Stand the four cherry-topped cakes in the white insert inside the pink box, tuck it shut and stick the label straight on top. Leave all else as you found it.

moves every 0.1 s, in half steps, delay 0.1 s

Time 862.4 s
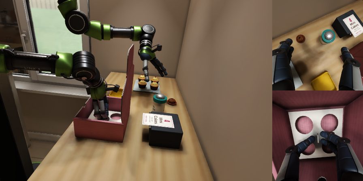C525 R473593383524597494494495400017t500482645i512517647m488516646e381517337 L526563431544580460437497423126t500575645i512426647m488426647e428510448

Rm500501500
Rm500501500
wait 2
R498476498 L498500508500492502500t500491500i500509500m500509500
R498454498 L498504520502484504500t500488500i500512500m500512500
R496434492502496496500 L500508534502474508500t500489500i500511500m500511500
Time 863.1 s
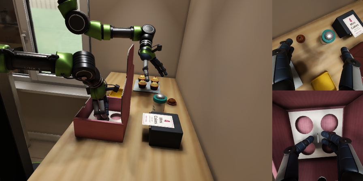C525 R473591383524597494494495400020t500481645i512518647m488518647e380517337 L526563432545581461438496421121t500570646i512432647m488432647e428510448

R492426484502494494500 L500512542502466510500t500489500i500511500m500511500
R486422460504490490500 L500514546502460512500t500489500i500511500m500511500
R478420436506486488500 L500516548504458514500t500489500i500511500m500511500
R470426412506482484500 L502516548504458514500t500489500i500511500m500511500
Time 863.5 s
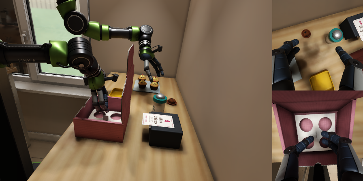C525 R472579379528596497498497400020t500481645i512518647m488518647e373518334 L527565439546584471456494411093t500556646i512446647m488446647e425511449

R466434400508478480500 L504516546504458512500t500489500i500511500m500511500
R464446394508476478500 L504518548504458512500t500498500i500502500m500502500
R464454396508474478500 L506520552504458512500t500488499i500509500m500509500
R470462414508478480500 L506520558504458512500t500500499i500501500m500501500
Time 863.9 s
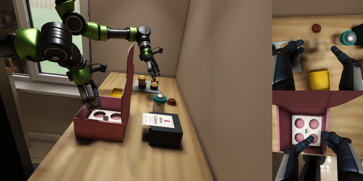C525 R467567362539592506511502401020t500481645i512518647m488518647e360518331 L528569448545588485480493402074t500546646i512455647m488455647e424511450

R478472436506484486500 L508518564502458512500t500488498i500510499m500510499
R488482464502492492500 L510516574504458512500t500501500i500501500m500501500
R494492484500496496500 L512514582504458512500
L512514586504458514500i500497500m500497500
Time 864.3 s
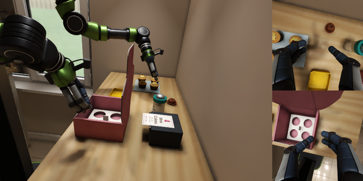C525 R464563352545588513520504402020t500481645i512518647m488518647e355518332 L529572460540592497505494400061t500539645i512461647m488461647e425510452

L510516584504458514500
L508520576504460512500
L506524562504462510500
L502524542502470508500
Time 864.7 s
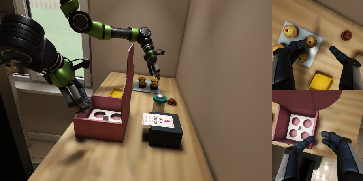C525 R464563352545588513521503402020t500481645i512518647m488518647e355518332 L532576476531595509533498405066t500542645i512459647m488459647e430508456

L500520524502476506500
L500514508502486504500
hold
hold
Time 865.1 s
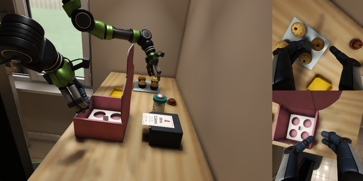C525 R463563352545588513521503402020t500481645i512518647m488518647e355518332 L532580479527596512542500409066t500542645i512459647m488459647e431507456

hold
hold
hold
L498516498
L498536498
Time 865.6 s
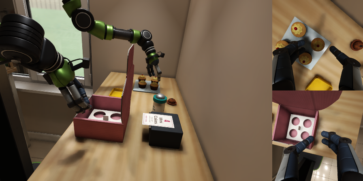C525 R463563352545588513521503402020t500481645i512518647m488518647e355518332 L532581479527596513543500410066t500542645i512459647m488459647e431507456

L498554498
L500558498
L498552498
L498540500
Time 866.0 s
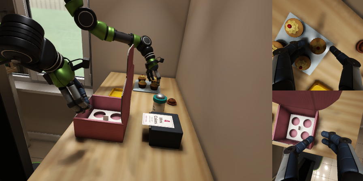C525 R464563352545588513521503402020t500481645i512518647m488518647e355518332 L532590479527596513543500410066t500542645i512459647m488459647e435505458

L496524500
hold
hold
Lt500496500i500504500m500504500
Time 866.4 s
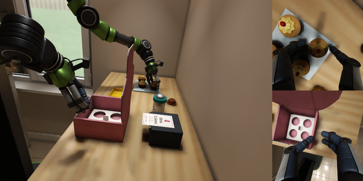C525 R463563352545588512521503402020t500481645i512518647m488518647e355518332 L532593479527596513543500410066t500542645i512459647m488459647e437504458

Lt500495500i500505500m500505500
Lt500495500i500505500m500505500
Lt500495500i500505500m500505500
Lt500495500i500505500m500505500
Lt500495500i500505500m500505500
